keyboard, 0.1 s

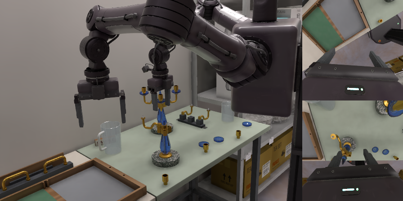R 21 412 1219, 0 100 0, 67 0 74, 68. L -159 321 838, 0 100 0, 99 0 12, 110. Base. Camera 638, -2 30 95, 100 6 0

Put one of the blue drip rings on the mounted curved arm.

R> d10 f11 w10 e4
